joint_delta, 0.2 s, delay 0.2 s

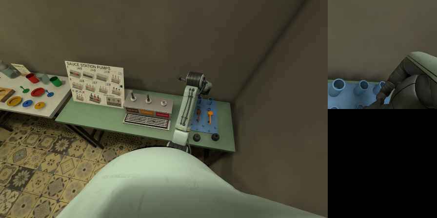R joints 26 24 104 -17 -94 22, 613 -301 187, 1 -1 -100, 60 -80 1, 0, tips 19 43 149, 22 68 150, 8 54 76, -13 52 67. Torso joints 637. Base. Head -8 56. Camera 100 -10 845, 55 -8 -83, -14 -99 0

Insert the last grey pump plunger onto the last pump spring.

R394495565437412554500t501511497i502489496m500499500r500500500 B500500500
